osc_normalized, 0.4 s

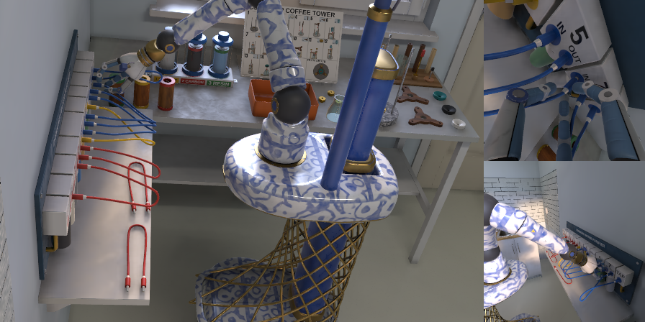R 594 -263 190, 74 -1 -67, 32 -87 37, 30, tips 0 -23 147, 20 12 147, -20 11 147. Base. Camera 508 1518 1253, -17 -79 -59, -98 11 14

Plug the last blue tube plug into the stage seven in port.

[0.021, 0.010, -0.018, -0.011, 0.003, 0.015, 0.72, 0.000, 0.030, 0.000, -0.027, -0.021, -0.001, 0.021, -0.021, 0.001, 0.000, 0.000, 0.000]
